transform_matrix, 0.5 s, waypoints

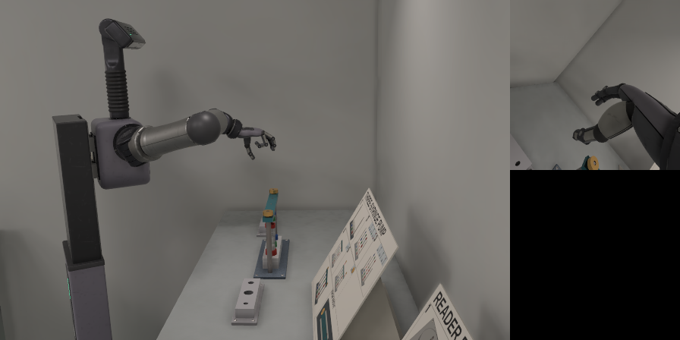R 487 -139 292, 40 2 -91, 89 -25 38, 59, tips 13 3 104, 20 75 105, 6 75 105, -8 33 55. Base. Camera -210 -1712 604, 38 90 -21, 92 -40 -4
matrix: 0.223 0.888 0.403 0.487 0.967 -0.253 0.022 -0.139 0.121 0.385 -0.915 0.292; gripper: 0.059; thumb: 0.013 0.003 0.104; index: 0.020 0.075 0.105; middle: 0.006 0.075 0.105; ring: -0.008 0.033 0.055
base: 0.000 0.000 0.000

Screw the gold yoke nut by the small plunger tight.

done
